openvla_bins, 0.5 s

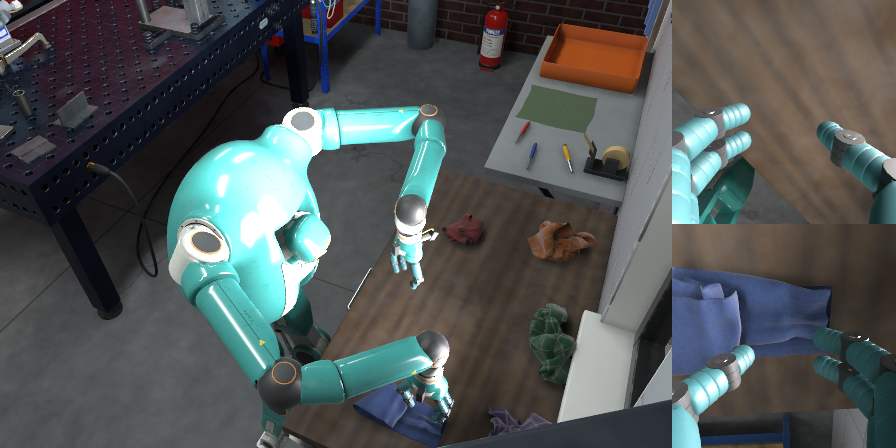R 198 413 1304, 5 71 70, 89 29 -36, 44, tips 0 -31 145, 12 30 147, -12 30 146. L 183 133 1500, 4 71 70, 42 62 -66, 49, tips 0 34 145, 12 -33 147, -12 -33 147. Base. Camera 2078, -4 -71 -70

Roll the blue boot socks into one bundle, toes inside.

145 128 112 128 128 128 89 128 128 128 128 128 128 128 128 128 128 128 128 128 128 128 101 128 128 128 128 128 128 128 128 128 128 128 128
